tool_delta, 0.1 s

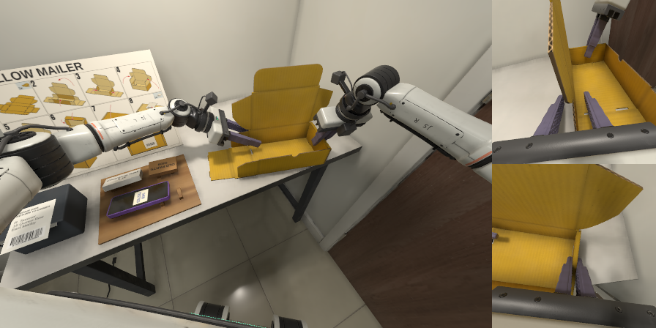R 239 415 467, -8 92 40, 98 0 20, 9. L 30 426 494, 85 50 17, 20 -1 -98, 46. Base. Head 9 49. Camera 1209, 0 75 66, 100 0 0

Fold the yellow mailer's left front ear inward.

R500500500500500500491 L500500494500500500500 B500500500 E499500
